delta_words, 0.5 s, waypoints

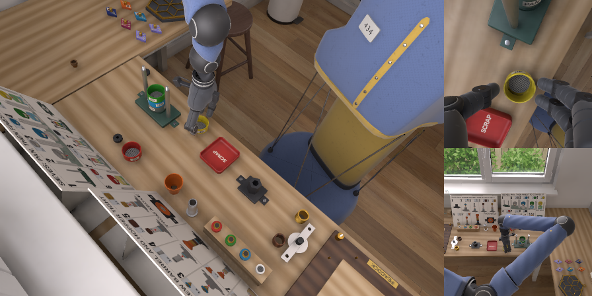R 21 834 598, 0 100 1, 41 -1 91, 59, tips 0 -41 176, 15 41 178, -15 40 178. Base. Camera 1621, 9 85 51, 99 -11 0

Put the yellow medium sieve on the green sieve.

R left 1 down 17 away 1 tipaway 0 open 1t500499500i500500501m500501500 B500500500
